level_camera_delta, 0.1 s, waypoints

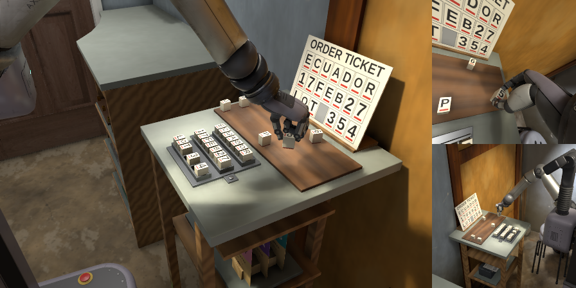R 138 380 595, 6 98 17, 96 -2 -26, 10, tips 12 23 105, 12 56 105, 6 37 56, -9 35 50. Base. Camera 1261, -1 55 83, 100 2 0

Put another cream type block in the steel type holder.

R395500492500453502490t500506499i501494499m500500501r500500500 B500500500
